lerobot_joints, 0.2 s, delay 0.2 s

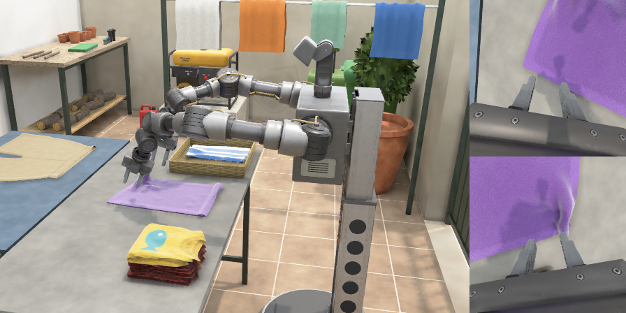R joints 100 4 -119 54 -58 16 57, 717 -109 105, 25 10 -96, 97 -3 25, 40. L joints 98 4 -120 51 -51 12 57, 756 107 99, 38 -13 -92, -93 -5 -37, 40. Torso joints 687. Base. Camera 62 1799 923, 16 -92 -37, -98 -17 1
{"right_j1.pos": 100.2, "right_j2.pos": 4.4, "right_j3.pos": -119.1, "right_j4.pos": 54.5, "right_j5.pos": -58.0, "right_j6.pos": 16.3, "right_j7.pos": 57.5, "right_grip.pos": 36, "left_j1.pos": 98.2, "left_j2.pos": 4.2, "left_j3.pos": -120.4, "left_j4.pos": 51.4, "left_j5.pos": -50.5, "left_j6.pos": 11.5, "left_j7.pos": 57.0, "left_grip.pos": 37, "t1.pos": 687.3, "forward.pos": 0.0, "left.pos": 0.0, "turn_left.pos": 0.0}

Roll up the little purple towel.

{"right_j1.pos": 103.3, "right_j2.pos": 10.0, "right_j3.pos": -114.8, "right_j4.pos": 73.5, "right_j5.pos": -61.9, "right_j6.pos": 12.1, "right_j7.pos": 67.3, "right_grip.pos": 36, "left_j1.pos": 102.2, "left_j2.pos": 12.6, "left_j3.pos": -114.3, "left_j4.pos": 73.1, "left_j5.pos": -58.4, "left_j6.pos": 8.6, "left_j7.pos": 64.8, "left_grip.pos": 37, "t1.pos": 687.7, "forward.pos": 0.0, "left.pos": 0.0, "turn_left.pos": 0.0}
